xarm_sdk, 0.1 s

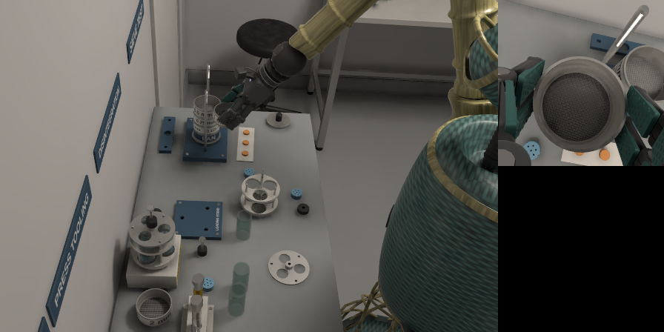R 693 -96 988, 57 24 -79, 37 -93 -1, 77. Camera 187 951 1868, 28 -68 -68, -90 -44 7
arm.set_servo_cartesian([692.5, -96.4, 987.9, -179.3, -38.2, 21.6])
arm.set_gripper_position(582)

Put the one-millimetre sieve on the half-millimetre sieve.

arm.set_servo_cartesian([712.7, -143.3, 1002.4, -179.9, -38.0, 24.6])
arm.set_gripper_position(509)
